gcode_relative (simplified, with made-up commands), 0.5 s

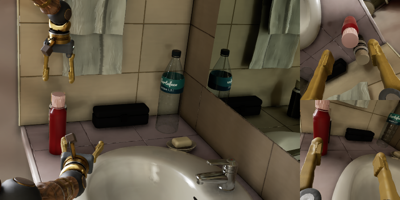R 496 231 133, 18 98 0, 98 -18 -3, 95. L 426 418 275, 1 3 -100, -98 20 -1, 66. Camera 403 -939 790, 22 90 -39, 98 -19 10

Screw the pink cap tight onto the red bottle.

T2 G91 G1 X0.0 Y0.3 Z4.3
